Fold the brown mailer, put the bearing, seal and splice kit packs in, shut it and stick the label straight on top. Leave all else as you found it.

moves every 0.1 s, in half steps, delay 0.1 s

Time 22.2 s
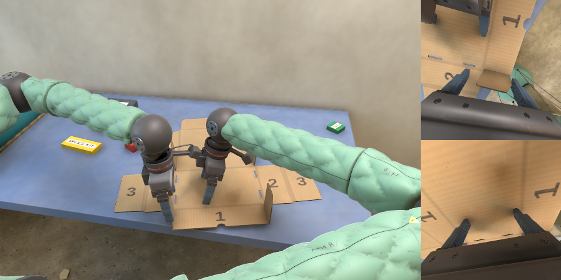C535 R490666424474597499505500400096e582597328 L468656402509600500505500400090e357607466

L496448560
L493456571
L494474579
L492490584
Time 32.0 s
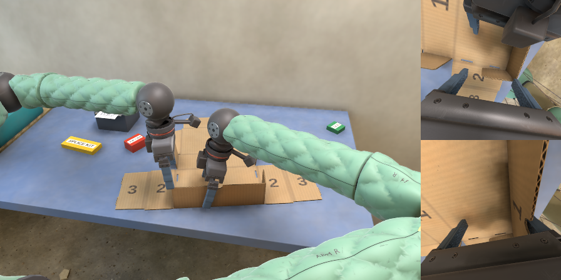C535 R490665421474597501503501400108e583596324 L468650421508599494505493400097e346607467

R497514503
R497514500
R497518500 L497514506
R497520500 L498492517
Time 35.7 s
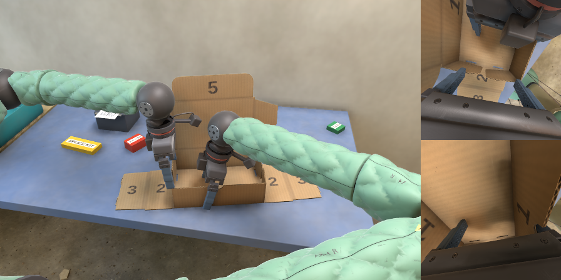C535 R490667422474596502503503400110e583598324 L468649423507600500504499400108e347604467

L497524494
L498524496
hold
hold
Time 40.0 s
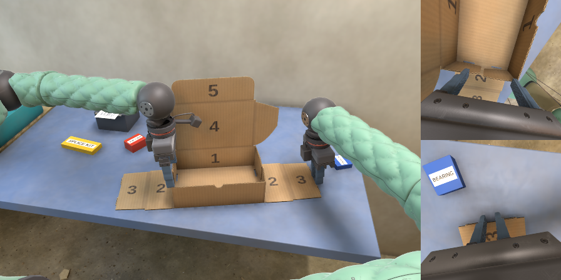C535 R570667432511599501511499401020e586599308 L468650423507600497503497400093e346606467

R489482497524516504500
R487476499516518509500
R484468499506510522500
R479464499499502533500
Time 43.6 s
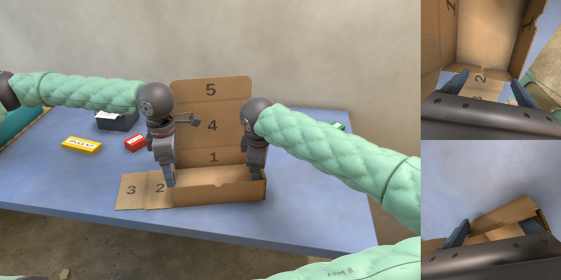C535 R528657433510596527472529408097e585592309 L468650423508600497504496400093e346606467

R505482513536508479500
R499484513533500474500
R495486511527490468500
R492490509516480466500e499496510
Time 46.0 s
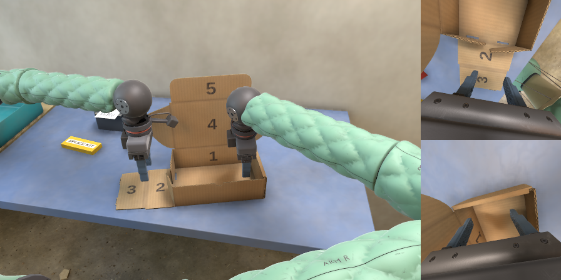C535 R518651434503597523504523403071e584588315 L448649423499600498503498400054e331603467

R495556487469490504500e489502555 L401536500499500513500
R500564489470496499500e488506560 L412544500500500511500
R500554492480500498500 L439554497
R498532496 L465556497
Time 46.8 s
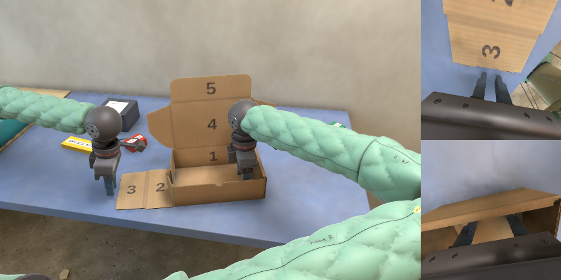C535 R517667431500600500510500400065e582589325 L424664423490599497504497400020e311611465

R499520499
hold
hold
hold
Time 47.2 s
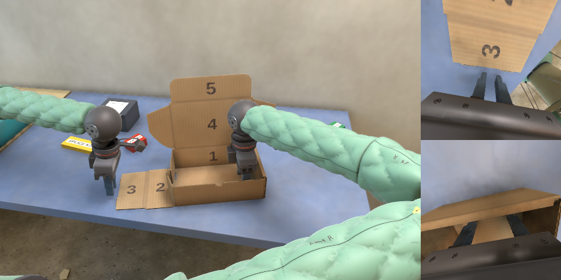C535 R517667431500600500510500400065e582589325 L424664423490599497504497400020e311611465

L521480501501502499500
L545464502500502497500
R499520499 L579460498501502496500
L597472493501500493500
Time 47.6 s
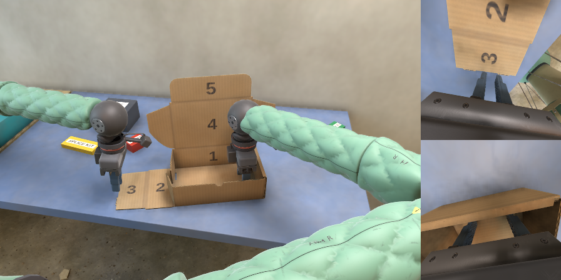C535 R517667431500600500510500400065e582590325 L431660424491600497503497400020e316609466

L609482490e608494508
L610490491500500494500e609498504
L599496492e599498500
L582498492
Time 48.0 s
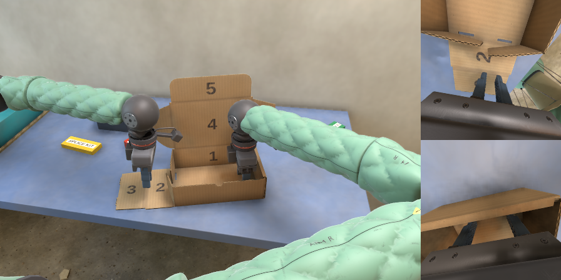C535 R517667431500600500510500400065e582590325 L453657422494600497502497400020e337607468

L564498497
L537496502
L492496503
L448498503
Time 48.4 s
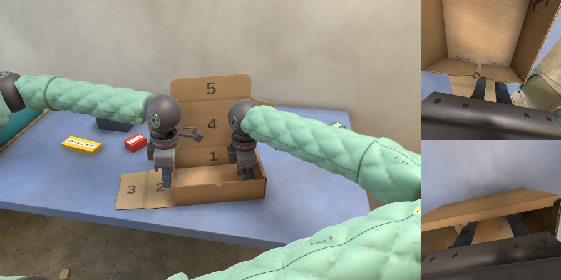C535 R517667431500600500510500400065e582590326 L464657422494600497502498400020e350607467

L411498507
L391498510
L383502510499500504500e391500496
L384506506499500507500e398502492
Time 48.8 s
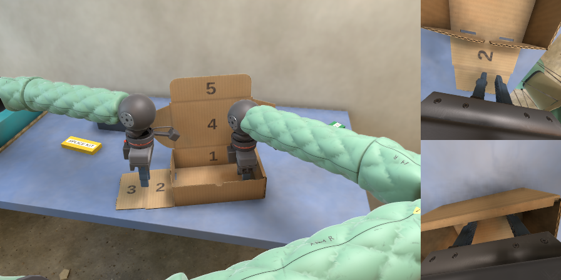C535 R517667431500600500510500400065e582590325 L446657423495600498502498400020e334608468

L397514504500500508500e406510491
L414522504500500506500e422518489
L441528502499500504500e445518492
L467530499
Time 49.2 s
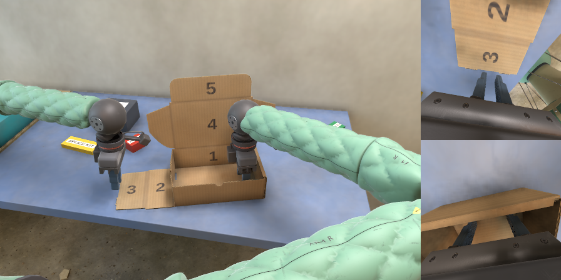C535 R517667431500600500510500400065e582590325 L426661424491600498502498400020e315609466

L489518497
L496506499
hold
hold
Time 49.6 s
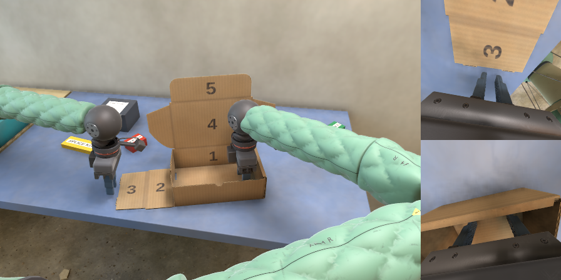C535 R517667431500600500510500400065e582590325 L424664424490599497502497400020e310611465

L501506501
L504516501
L504516501
L506508500
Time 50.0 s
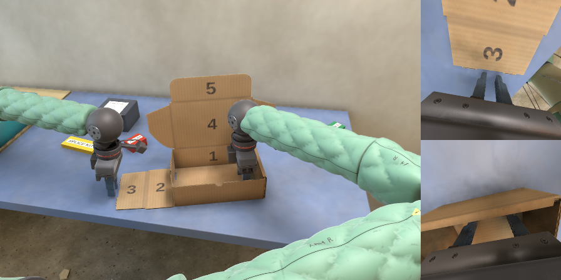C535 R517667431500600500510500400065e582590325 L425667424490599497503497400020e311612465

L510502501
L514498500
hold
L508498500503500500500
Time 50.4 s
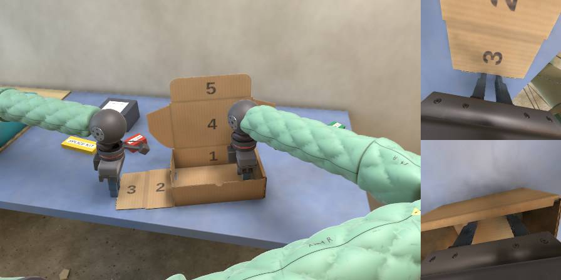C535 R517667431500600500510500400065e582590325 L426667425489599497503497400020e313613465

L506496500514500500500
L507490501525498499500
L508484500527490498500
L508478500521482495500
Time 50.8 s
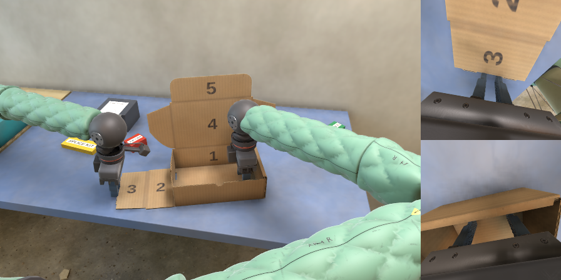C535 R517667431500600500510500400065e582590325 L426666425487599508505509401020e316610466

L508472500512486484500
L513466501506494473500
L517462502500500465500
L524462504495504465500
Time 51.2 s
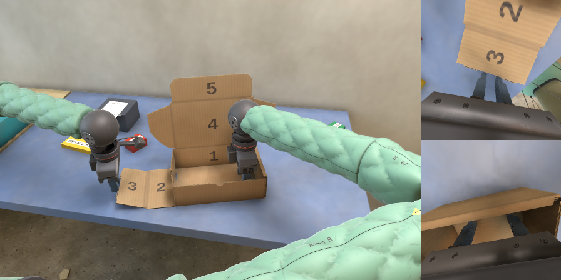C535 R517667431500600500510500400065e582590325 L428661425498599515514515402020e315607465

L538464506490508463500
L553468506489510462500e470530494
L557480507491508466500e483534498
L553492506492504473516e494534500
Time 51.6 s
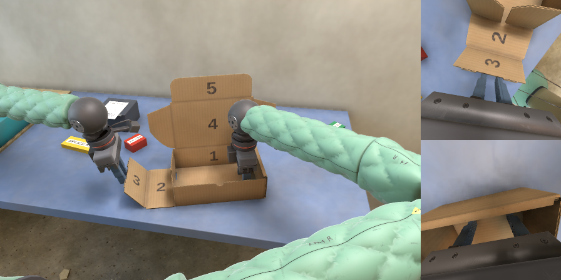C535 R517667431500600500510500400065e582590325 L436654426523597508511505401020e307611464

L537530502494496483500e506542500
L527548501494488492540e509546503
L521518501490480496534e513526504
L521466501487474496540
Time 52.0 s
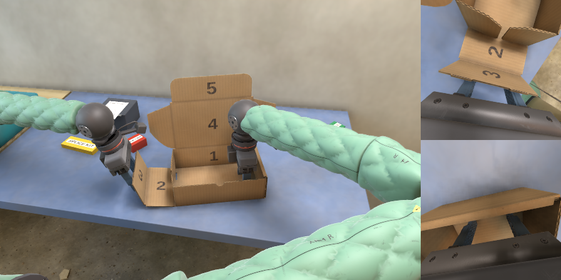C535 R517667431500600500510500401065e582589325 L443660426532595504516499401067e308617464

L535436503486470495500
L551442501486468495500
L568460507487466496500
L579472509489466497500
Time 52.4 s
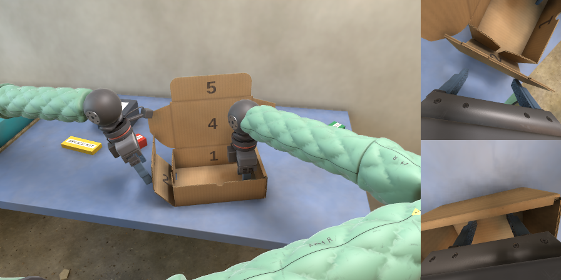C535 R517667431500600500510500401065e582590325 L452650427534594501535489407096e314615466

L581486510492466506500
L571500512495468517500
L554514510501474525500e602468503
L538530506507478531500e598464499
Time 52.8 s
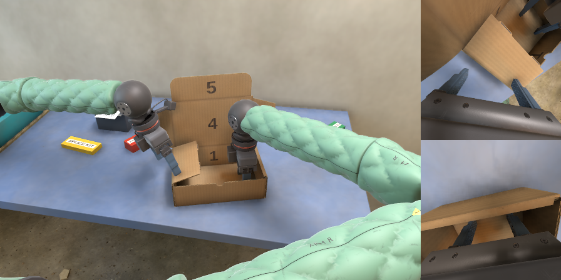C535 R517667431500600500510500401065e582590325 L467648429526596502556487418096e332612468

L521544504512480534500
L507550501515484536500
L494536500519496535500
L490524499519510532500
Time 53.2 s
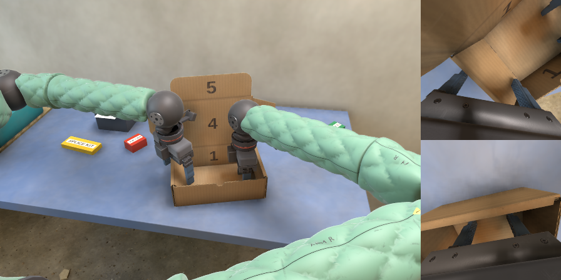C535 R517667431500600500510500401065e582590326 L472656430502599512566508425096e351605467

L486508500512524522500
L482500502502536513500
L483496503493540507500
L483496503490542507500
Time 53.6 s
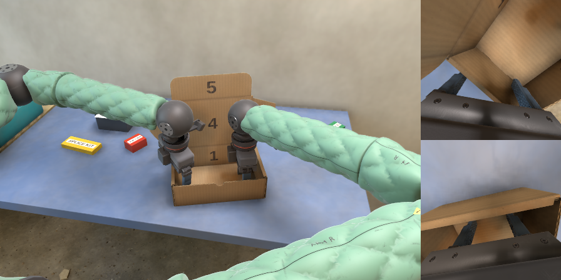C535 R517667431500600500510500400065e582590326 L469658430492598519550520416096e357601466

L486496503496538510500
L489494503505530513500
R500498500500500500500 L501498496500494497500
hold
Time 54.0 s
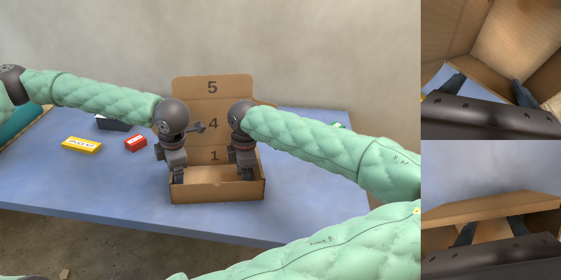C535 R517667431500600500509500400065e582590325 L467658431491598519534521408097e355601466

L500498497499496499500
hold
hold
R497506497 L496498499499506501500
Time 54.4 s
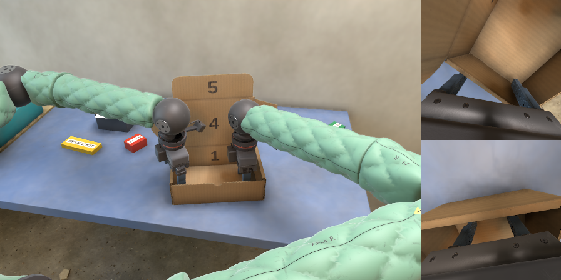C535 R517667431500600500509500400065e582590325 L468658431492598517540519410096e355602466

R497514497 L494498497499512504500
R497516497 L493496499502516507500
L493494502507516510500
L489490503516502509500e521460492
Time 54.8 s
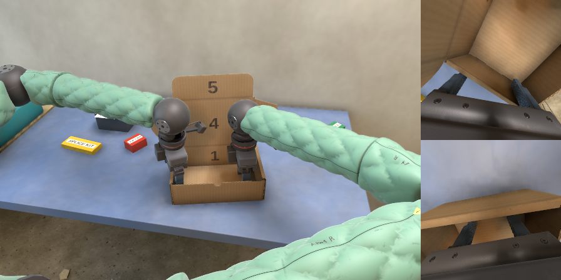C535 R517667431500600500509500400065e582590325 L468658431491598517534520408096e355601466

L484488502524490512500e531422485
R499516499 L485482505530484515500e546396475
L486482506532482519500e558382464
L490482510532486522500e574366448
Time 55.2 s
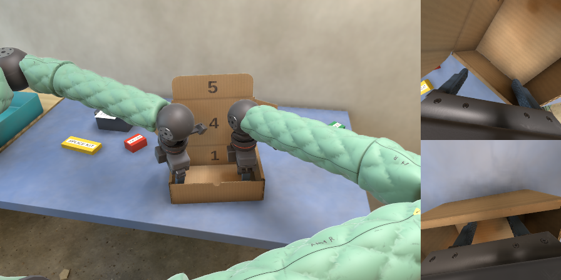C535 R517667431500600500508500400065e582590326 L466656431482593531541536416097e360588463

L496482510530494526500e587364434
L500486511525504532500e590392434
L506488511518514533500e587414434
L507494510502522530500e562444452
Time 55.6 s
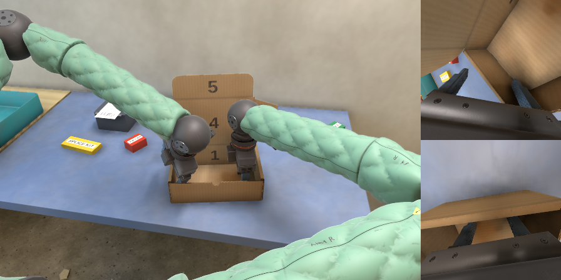C535 R517667432500600500508500400065e582590326 L467653433465581547534558426097e376562452

L506500505488524522500e530478477
L500510503479518510500
L496520499476512499500
L493528499482506496500
